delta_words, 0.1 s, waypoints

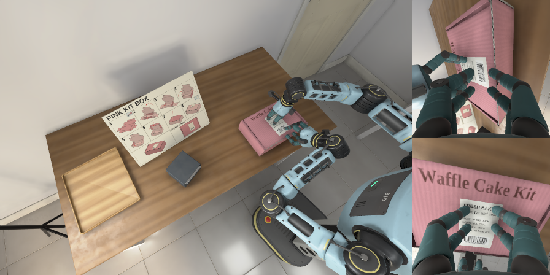R 355 799 476, -1 100 1, 75 0 66, 36, tips 19 -26 131, 19 26 131, -19 26 131, -19 -26 131. L 406 777 388, -32 71 63, 25 70 -67, 23, tips 19 20 131, 19 -19 131, -19 -19 132, -19 19 131. Base. Camera 898, 1 91 42, 100 -1 0

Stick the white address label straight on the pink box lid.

R up 7 near 2 tipaway 0 open 1t500498500i500501500m500500500r500500500 L left 13 up 23 near 29 tipaway 0 open 36t500518500i500481500m500481500r500519500 B500500500
